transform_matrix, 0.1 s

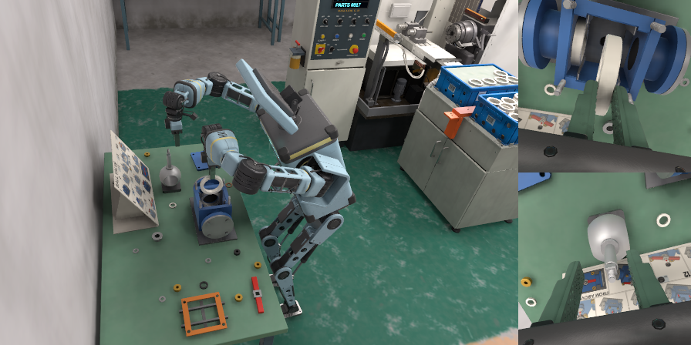R 540 -236 275, -1 0 -100, 1 100 0, 44. L 426 21 265, 1 0 -100, 0 100 0, 16. Base. Camera 676 1317 1357, -26 -73 -63, -96 27 8
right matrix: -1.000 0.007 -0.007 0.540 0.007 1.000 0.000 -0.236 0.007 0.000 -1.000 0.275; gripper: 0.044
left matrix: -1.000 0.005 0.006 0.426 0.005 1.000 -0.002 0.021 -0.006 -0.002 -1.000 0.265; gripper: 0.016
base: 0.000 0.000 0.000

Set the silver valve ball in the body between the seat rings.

right matrix: -1.000 0.007 -0.006 0.553 0.007 1.000 0.002 -0.235 0.006 0.002 -1.000 0.270
left matrix: -1.000 0.005 0.006 0.425 0.005 1.000 -0.003 0.033 -0.006 -0.003 -1.000 0.262; gripper: 0.000
